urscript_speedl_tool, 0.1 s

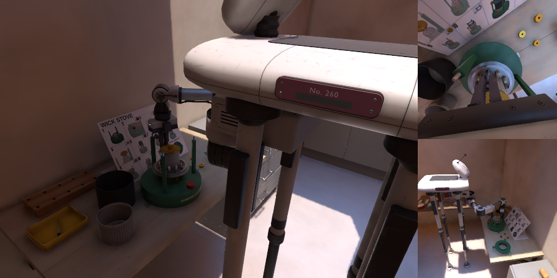R -171 534 1029, 1 100 -2, 81 0 58, 9. Base. Camera 725, 1 44 90, 100 -3 0

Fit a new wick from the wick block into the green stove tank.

speedl(in_tool([-0.005, 0.000, 0.056, 0.00, 0.09, 0.00]), a=5)
rq_move(238)
set_base([0.000, 0.000, 0.00])
